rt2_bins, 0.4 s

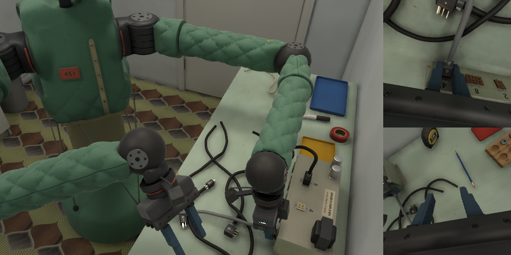R 881 114 175, 54 24 -81, 41 -91 0, 49. L 862 340 42, 15 15 -98, -71 71 0, 18. Camera 1187 -7 771, -69 28 -66, 37 93 1

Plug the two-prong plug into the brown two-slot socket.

0 128 128 128 128 128 128 142 129 128 128 128 128 128 177
